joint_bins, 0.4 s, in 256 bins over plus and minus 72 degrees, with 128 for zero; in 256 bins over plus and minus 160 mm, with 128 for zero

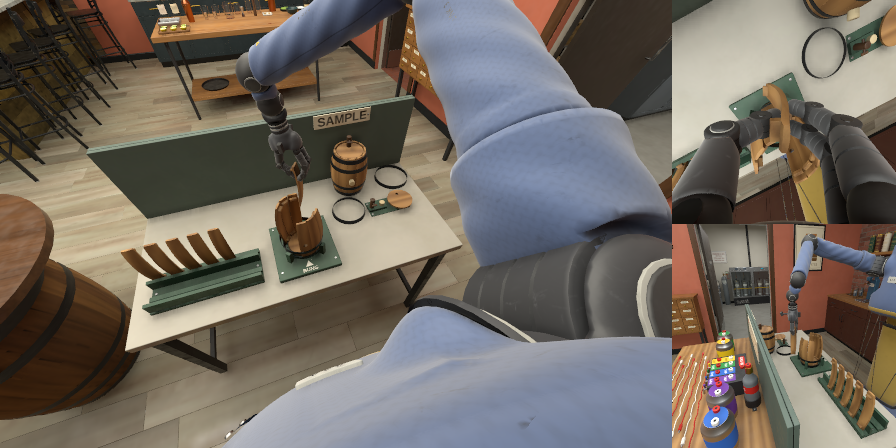R joints 111 27 -133 90 -68 21 -82, 815 -273 282, -13 -14 -98, -64 -75 19, 3, tips 0 -13 176, 15 12 177, -15 12 177. Torso joints 880. Base. Camera 126 -44 889, 54 -31 -79, -50 -87 0

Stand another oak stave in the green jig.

132 140 130 154 126 111 102 0 128 128 128 128 128 128 128 128 128 129 128 128 128
